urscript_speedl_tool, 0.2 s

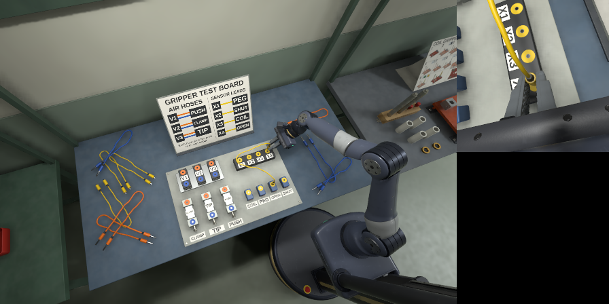R 238 1001 452, -58 79 -21, -34 0 94, 12. Base. Camera 1086, 3 92 39, 100 -3 0

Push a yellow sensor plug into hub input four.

speedl(in_tool([-0.004, 0.000, 0.004, 0.00, 0.00, 0.00]), a=5)
rq_move(255)
set_base([0.000, 0.000, 0.00])
